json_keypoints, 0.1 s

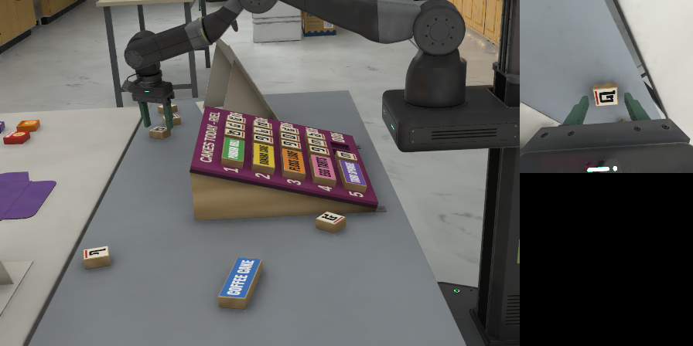R 785 -204 839, -5 -10 -99, 89 -45 0, 66. Base. Camera 461 1640 1424, 2 -93 -38, -100 0 -5
{"arm": {"points": [790.9, -193.0, 958.8, 746.5, -185.0, 839.6, 823.0, -223.9, 839.4]}, "base": [0.0, 0.0, 0.000]}

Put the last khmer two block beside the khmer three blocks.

{"arm": {"points": [790.8, -193.5, 944.8, 746.5, -185.6, 825.5, 823.0, -224.5, 825.4]}}
